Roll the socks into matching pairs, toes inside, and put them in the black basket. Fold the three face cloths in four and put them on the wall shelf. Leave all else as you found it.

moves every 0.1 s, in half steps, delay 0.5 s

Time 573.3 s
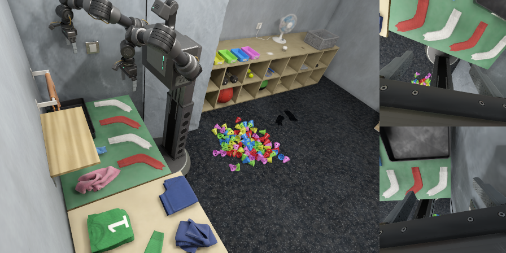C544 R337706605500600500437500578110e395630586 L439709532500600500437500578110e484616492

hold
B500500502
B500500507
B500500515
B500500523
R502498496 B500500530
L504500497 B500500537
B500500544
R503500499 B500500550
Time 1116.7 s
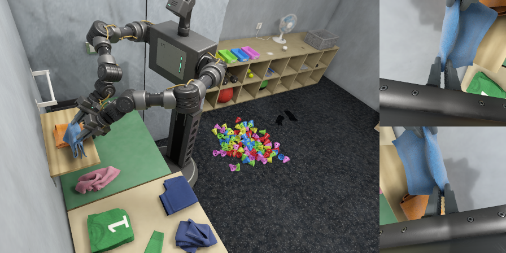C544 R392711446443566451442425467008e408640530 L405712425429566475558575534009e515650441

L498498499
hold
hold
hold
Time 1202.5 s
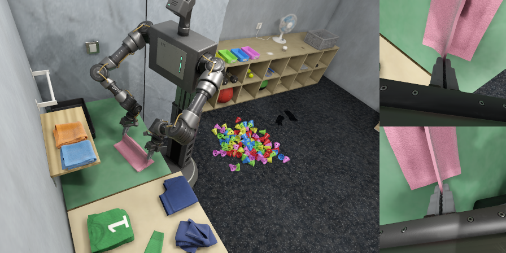C544 R430812531472591470438459434002e392714559 L477811484473592472563539567003e518710452

R514522513496500503500 L513524510e520522509
R511518510496500503500 L513522510498500504500e514518509
R509516509496500503500 L511518510498500504500e509514509
R511516510 L512516508496500503500e507512508
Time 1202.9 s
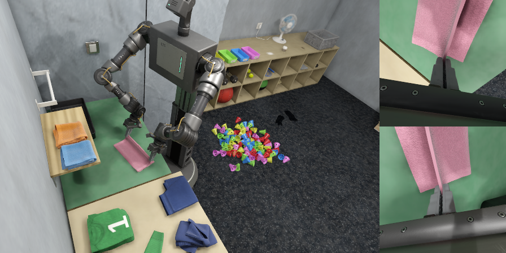C544 R433818534469589467439454435002e397720560 L480818487472591470562542566003e523717454

R509512509 L507512508
R506508507499500502500 L506510507497500501500
L503504504
hold
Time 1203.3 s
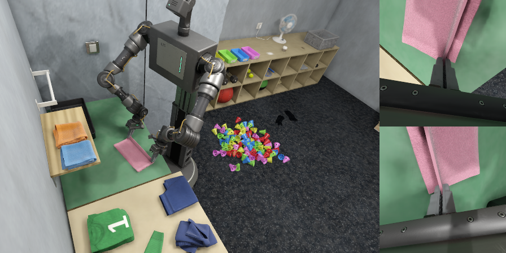C544 R436823536467587464440451436002e401723559 L483823489470590468562544566003e526721456

hold
hold
hold
R498498499500500500510 L498500499500500500510
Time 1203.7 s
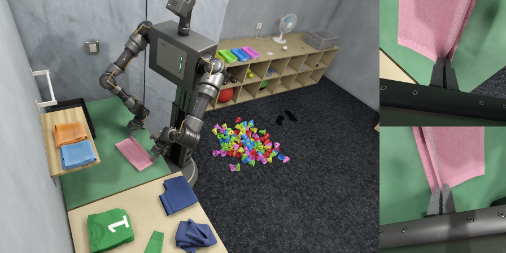C544 R438825537466587464441450437002e403725559 L484825490469589467561545565003e527723458

R496498498500500500517 L497498496500500500518
R494496495 L494496493
R493494492 L494494493
L495496496
R498498499
R506498507 L502496505
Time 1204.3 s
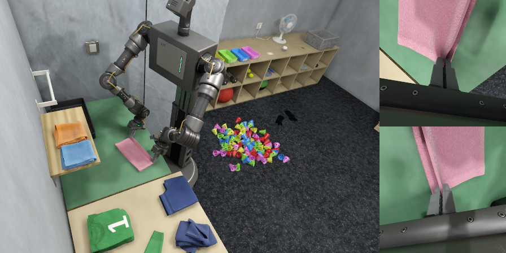C544 R438825537466587464441450437002e403725559 L484825490469589467561545565003e527723458

R512494512 L508492511
R515486516 L511486514
R515480516 L512480512
R513472515 L509472509
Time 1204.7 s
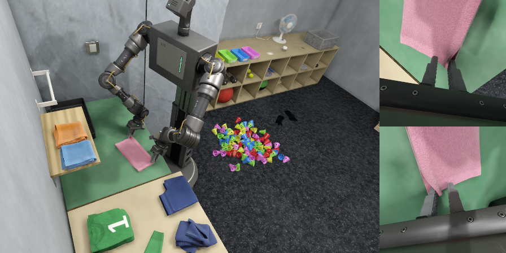C544 R436824536466587464441450437019e402724559 L484824489469589467561545565021e527723457

R510464511500500500503 L506464505500500500503
R508456506 L503458504
R502456501 L501456503
R498470499 L500470500
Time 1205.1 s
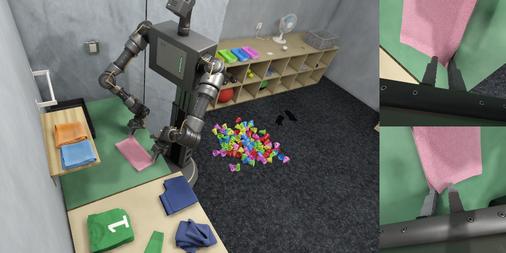C544 R438823538466587464441450437019e402726561 L485823490469589467561545565021e528723457

L500488500
hold
hold
R500500500
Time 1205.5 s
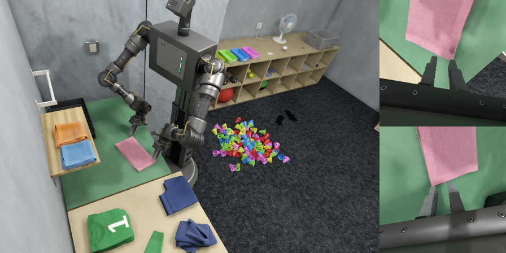C544 R440817540466587464441451437021e399731572 L486817492469589467561545565023e533723455

hold
hold
hold
R499500497500498500503 L498500499500498500503
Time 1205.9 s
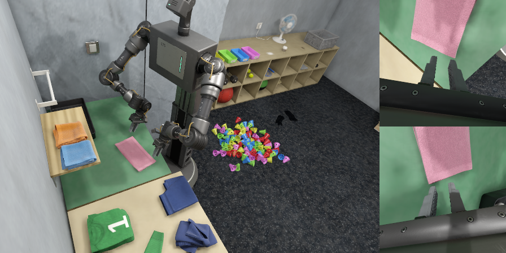C544 R440812540466587464441450437022e399734579 L486812492469589467561545565024e536723455

R496500494500496500505 L498500499502496501505
R493498490503492499500 L496498500504492500500
R493498488505490498503 L495498502506488501500
R491498482507486499500 L491498500506484501500
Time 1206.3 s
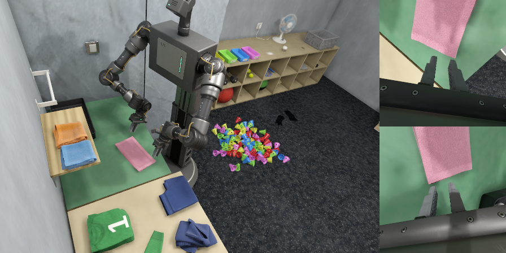C544 R440812540466587464441450437022e399734579 L486812492469589467561545565024e536723455

R486500478507482499500e483440432 L489498499509482500505
R483500475508478497500e479428426 L487498500511478501500
R480498471510476498505e475432444 L487498500513474500500e520540538
R482498472511474496500e472448474 L484498501513472500500e511540543
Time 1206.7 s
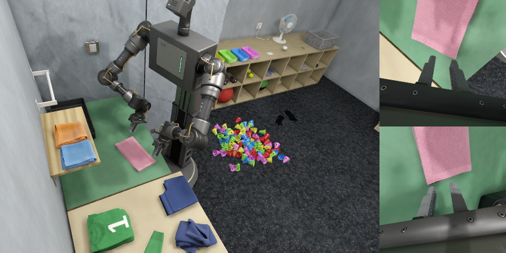C544 R439812539467587463442451435027e398731576 L486812492470590468559544567029e538725455

R481496469511472496500e471456491 L483496503513470500505
R481496469512468497500e471464500 L481496507513468500500
R483498466512468497505e476472504 L482496505515468500500
R484498464512466497500e480478506 L482498505515466500500
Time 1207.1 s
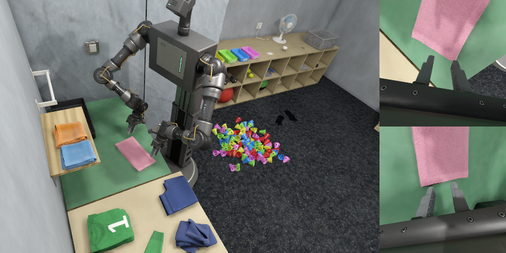C544 R437812535472589464450454426030e394721564 L483811492474592470550540577034e544731460

R484498464513466495500e483480503 L482498505515466500505
R486496463513464495500e488476492 L483498508516464499500e469512523
R489498466513466495505 L482496509518466500500e464496505
R491498467512466497500 L481496509516466499500e463486489
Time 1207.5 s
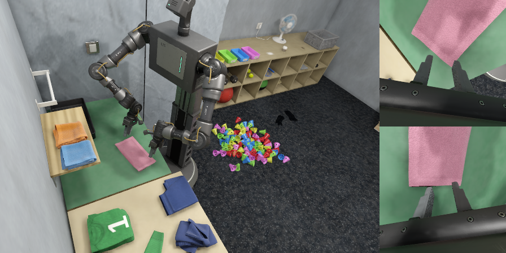C544 R433811529481592466465461415035e389712561 L480811492480594474533532589039e545739469

R495498469512466497500 L482498509515466500505e466482484
R497498468512466497500 L483498512515468500500e471484486
R502500472512468497505e514488474 L487498514515470500500e476486489
R507498475512468497500e517492473 L488498516513472500500e476486489
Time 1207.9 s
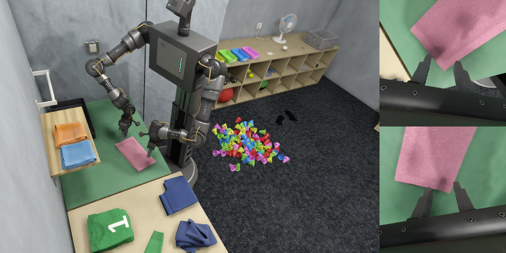C544 R430811522491595472486470406040e386707561 L477811493485597481511521597044e541743475

R513500477512470497503 L488500516511472501505e478486490
R519502474512468497500 L485502522506470501500e475490497
R524504472512468497500 L483504527504468502503e470492504
R531506466512464497500 L479508535501466503500e464496512
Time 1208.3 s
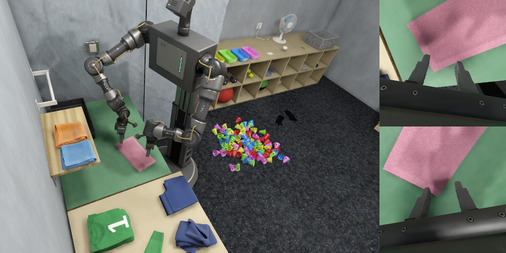C544 R429811515499598479508479403045e387702555 L473810495488599488488510599049e534740473

R534508465515464496505e557514458 L478510538501466503500e462498515
R534512465515464496500e563518459 L476512542501466503500e459498521
R536514466515466496503 L476514542501468503505e460498523
R532514469512468499500 L478516538501472503500e469504528
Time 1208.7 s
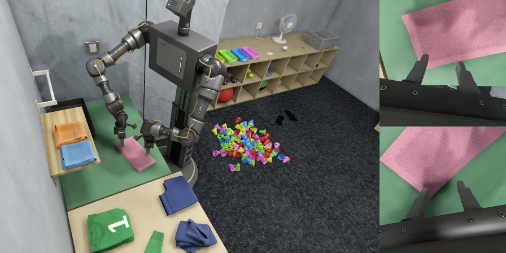C544 R431811510505599488529487405053e392700548 L471810499490599493468503595054e530737472

R529514471510474498500e570516469 L482516534501478503500e479510530
R521516479507480499500e557520482 L487518527502484501500
R514518489503488499500e539522492 L492520516500490500500
R506524496e529530500 L494526508500494500500
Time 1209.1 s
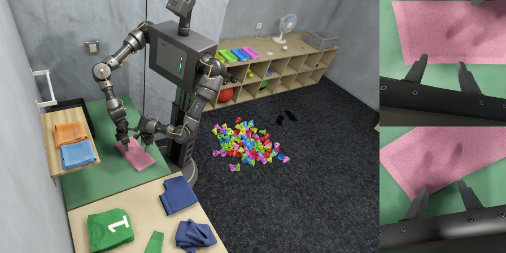C544 R437813503509600499551495414058e403702540 L466812506490599492447501585057e522736475

R501530498500498500503 L498530504499498502503
R500536500 L500536500
R501536498 L501538498
R501532498 L503532499
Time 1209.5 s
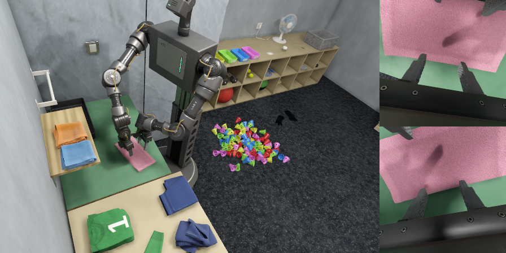C544 R443816497510599509567500425061e417705533 L463815513490599491433500575062e517738480

R500524500e524526509 L502524501
R499512502
R499504502500500500497
L500502500
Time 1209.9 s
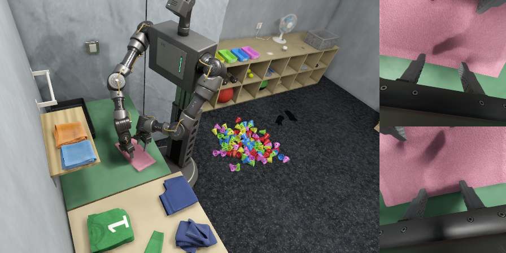C544 R444821497510599510569500427061e423710533 L462821514490599490431500573065e518739482

hold
hold
R500502500500500500493 L500502500500500500490
L500502500500500500490
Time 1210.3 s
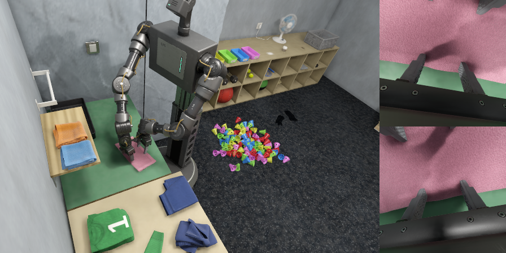C544 R444826497510599509569500427064e428715534 L462826514490599490432500573065e518739483

L500502500500500500490
hold
hold
hold
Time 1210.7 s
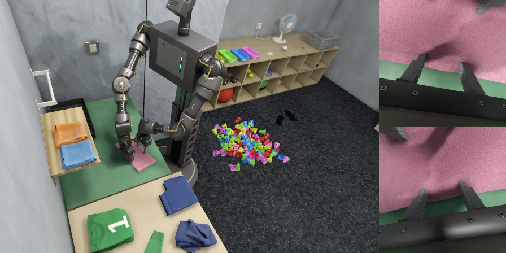C544 R444826497510599509569500427061e428715534 L462826514489599490432500573065e518740482

R499500502500500500492 L501502498501500498492
hold
R500500500500500500492 L500502500
hold
hold
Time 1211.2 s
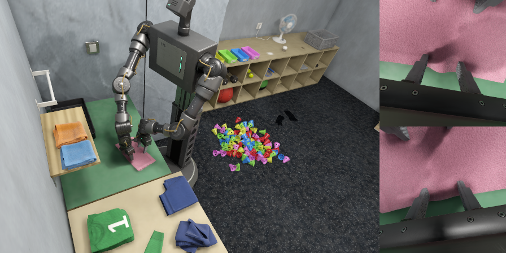C544 R444826497510599509569500427055e428715534 L462826514489599490432500573055e518740482

R500502500
R500502500500500500492 L500502500500500500492
hold
hold
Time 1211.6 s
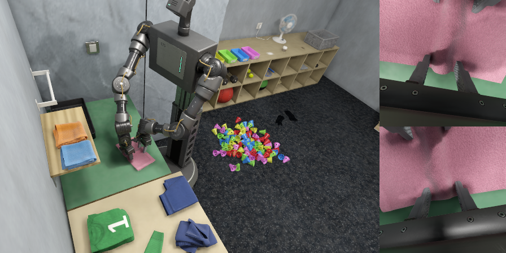C544 R444826497510599509569500427047e428715534 L462826514490599490432500573047e518739483

hold
R500500500500500500491 L500502500500500500492
hold
hold
hold
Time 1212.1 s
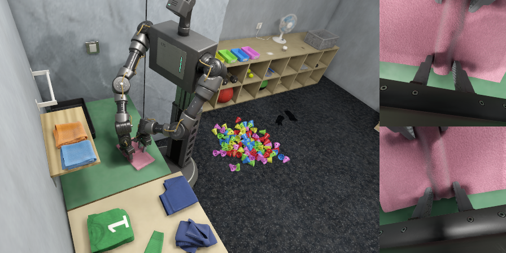C544 R444826497510599509569500428039e428715534 L462826514490599490432500573039e518739483

R498502499500500500493 L500502500500500500491
hold
hold
hold
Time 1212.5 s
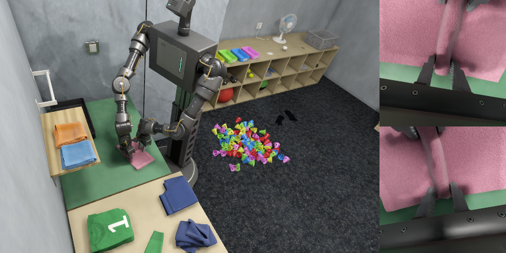C544 R444826497510599509569500428030e428715534 L462826514490599490432500573031e518739483

R500502500500500500490 L501502498500500500492
R500502500500500500490
hold
hold
R500500500500500500493 L502504501500500500492
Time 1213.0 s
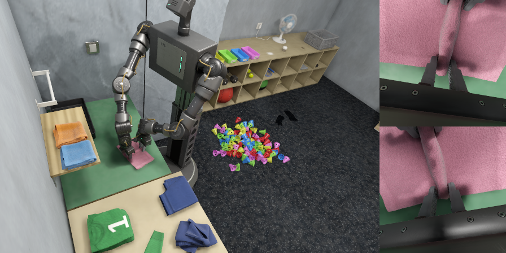C544 R444826497510599509569500428023e428715534 L462826514490599490432500573023e518739483

R500500500500500500493 L502504501500500500492
R500502500500500500495 L502502501500500500493
R500502500500500500495 L500502500500500500493
L500502500500500500494
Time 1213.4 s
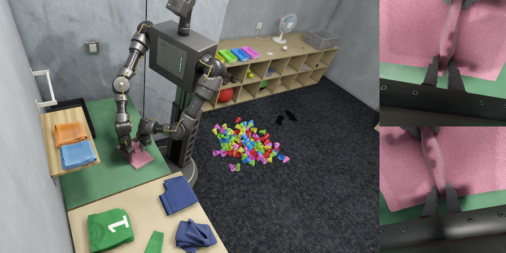C544 R444826497510599509569500427014e428715534 L462826514490599490432500573017e518739483

L500502500500500500494
L500502500500500500494
hold
hold
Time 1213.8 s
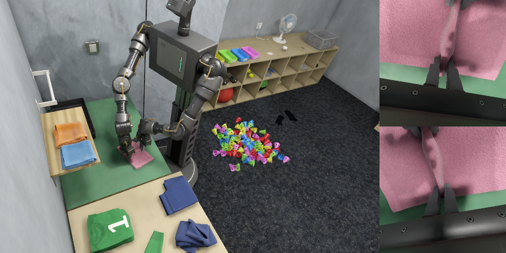C544 R444826497510599510569500427008e428715534 L462826514490599490432500573013e518740483

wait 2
R498496499 L502498501
R497488501500502500500 L502490501
R497478501 L500480500
R498468499 L500468500501502498500
R498460499500502500500 L500460500501504498500
R499458502500504500500 L500456500500504500500e491490491
R499456502 L500456500500504500500
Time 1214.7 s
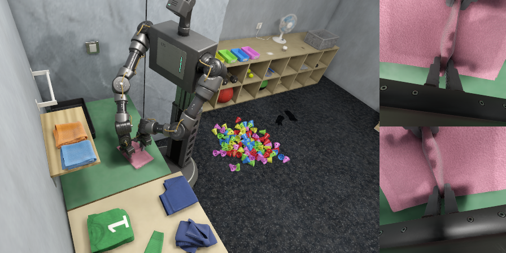C544 R444826497510599510569500427008e428715534 L462826514489599490431500573012e518740483

R497458501500504500500 L501458498500504500500
R496458500499506497500 L499458497499506497500e476482489
R495460502499508497500 L499460497499508497500e462466478
R494458504497512496500 L497458496497512496500e445444466
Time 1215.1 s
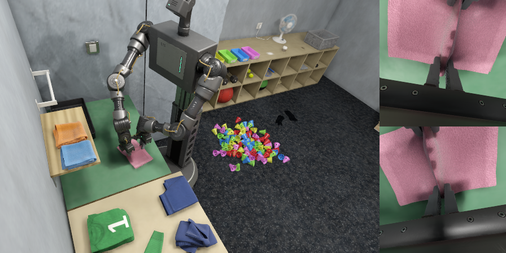C544 R444819497510599509568500426008e422711534 L462819514490599491433500574012e518739482

R494458504497514496500 L500458496497514496500e441432461
R489456504496516498500 L498456495495516496500e440428463
R490456507496518498500 L501456494495518496500e444430469
R491454505495520496500 L500454491497518496500e452432475
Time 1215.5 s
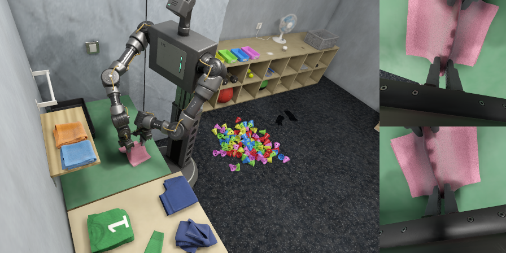C544 R443811497511599508565499424008e414706535 L462811513489599491435500576012e516737480

R491454505495520496500 L500454491497518496500e460436477
R488454503496520498500 L496454489496520498500e464436479
R486454502498522499500 L493452486496522498500e465434479
R484454501498524499500 L490452484498524499500e471430478
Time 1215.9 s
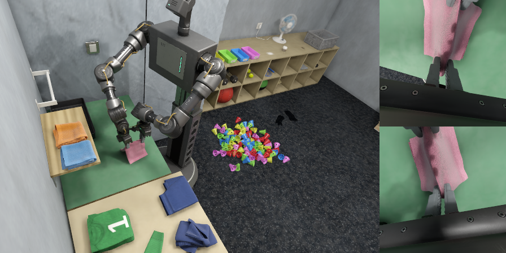C544 R442802498513599505558497419008e406701537 L461802512490599489443503582012e505725473

R484452501496526498500 L489452482498526499500e474428479
R480452504496528498500 L488452479496528500500e476424480
R480452504496530498500 L486450478496528500500e480426482
R479450501496532500500 L482448476496530498500e481416480
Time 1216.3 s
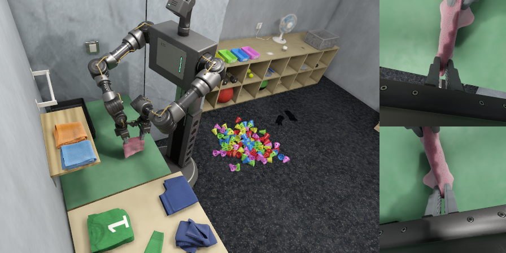C544 R439793499515599501546494412008e397697541 L461793510490599488454506589012e496712468

R479450501496532500500 L481450474496530498500e484416482
R480448500496532498500 L480448471496530498500e491418481
R478448501498532499500 L482448472498530499500e500428480
R478448499496532498500 L482448472498530499500
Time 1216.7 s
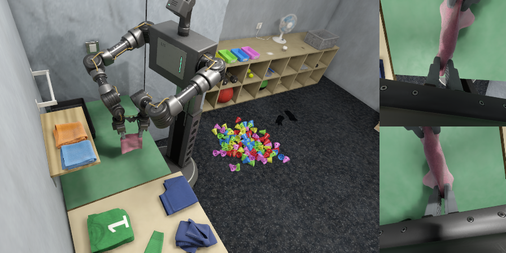C544 R436783499515599496530491405008e391693545 L459783506488598487471509595012e491697464

R480448500496532500500 L482448472496532500500
R481446498496532500500e479456512 L481446474496532500500
R483446499497530501500e486446502 L481446475496530500500
R484446497498530499500e488448503 L482446476496528500500
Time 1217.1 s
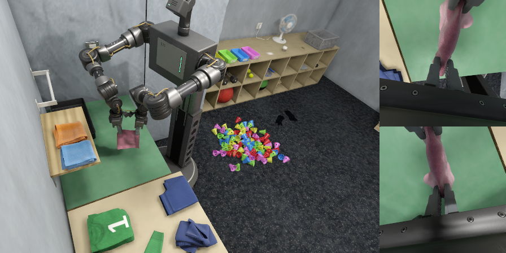C544 R432773500514598490509488401008e385688550 L455773501486598488491511599012e488681460

R486446496496530500500e487442505 L484446477496528500500
R487442494490528502500e489436504 L484440477493526501500e511442492
R489438495487524505500 L484438477488524503500e499424506
R487428494483522508500 L482430476481522507500e495412515
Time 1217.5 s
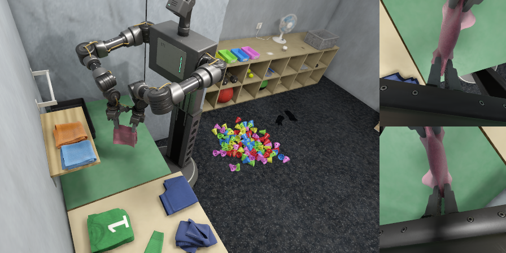C544 R428762499511598484488485402008e380682553 L451762495484598488513514598009e489670457

R488424492481522509500e496436505 L482424476480522510500e502418514
R488420492480522510500e501418503 L481418475478522510500
R489420490480522510500e507420499 L483420475478520510500
R491426491481520509500e512424499 L484428477481518509500e509424519
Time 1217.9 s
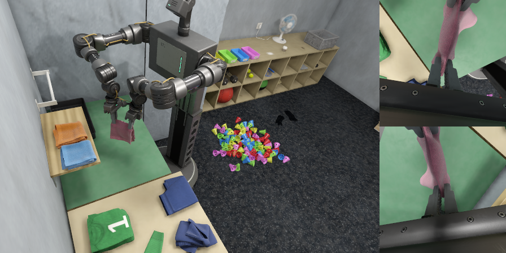C544 R425751498507597478469481407007e378670554 L448751491481597488531518594009e492660454

R493436492483516508500e516426499 L487438481483516508500e510426520
R493452497488512507500e516440499 L489452486486514507500e508446515
R495468497491508505500e512464497 L492468494491508505500e507470508
R496486498 L495484496496504503500
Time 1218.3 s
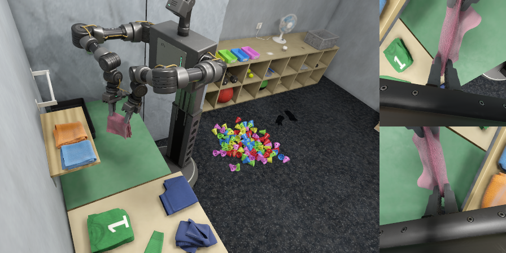C544 R422736497497594465458467415007e377657555 L444736486472593478543533584009e492643457

hold
hold
R500500500 L500500500
hold
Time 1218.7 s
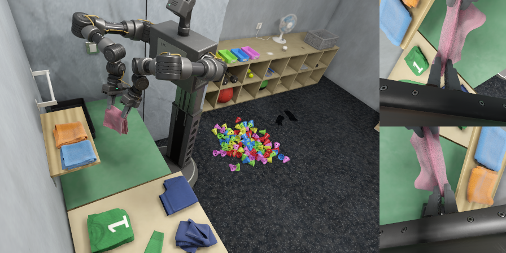C544 R421724496489589456452457424007e380643555 L442725483465589471549544576009e494630460

hold
hold
L502498501
hold
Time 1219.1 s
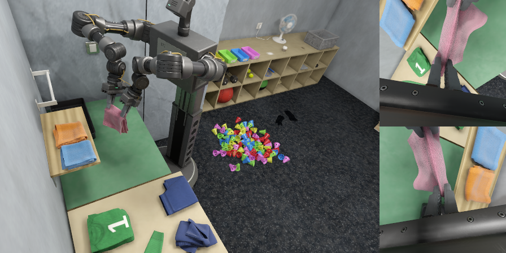C544 R421723495488589456451456425007e380641555 L441723482464589471549544575009e495629460

hold
hold
hold
hold
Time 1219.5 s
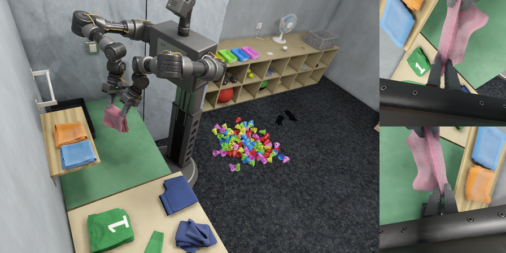C544 R421723496488589456451456425007e380641555 L441723482464589471549544575009e495629460

L500500500
hold
hold
hold
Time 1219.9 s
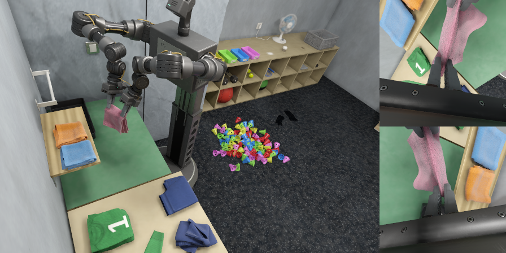C544 R421723495488589456451456425007e380641555 L441723482464589471549544575009e495628461

hold
hold
hold
hold
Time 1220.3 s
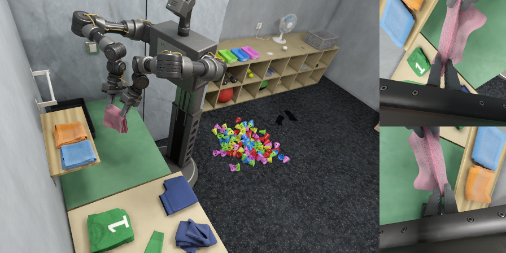C544 R421723495488589456451456425007e380641555 L441723482464589471549544575009e495628461

R500498500499502502500
B500500499
B500500489
B500500472
R496500503498502499500 L498500504 B500500453
B500500441
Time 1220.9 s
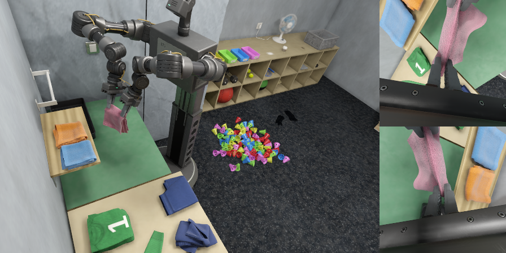C544 R421723495488589456451456425007e380641555 L441723482464589471549544575009e495628461

R492500507 L494498508498502499500 B500500435
L496498505 B500500438
B500500448
L506500496 B500500464
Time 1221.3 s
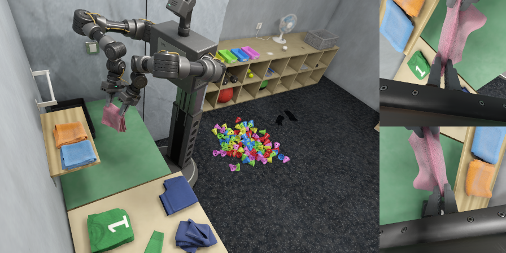C544 R417723500485589457448456427007e380641559 L437723485462589473553544573009e491628461

B500500482
R505500494 L505500494500500500500
L503500493
L502500496
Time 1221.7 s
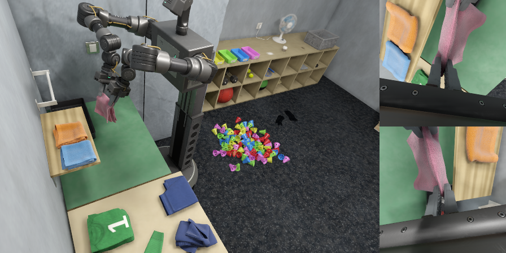C544 R404723518478589459436455437007e378641584 L421723501459589479564545562009e469628468

hold
hold
hold
hold
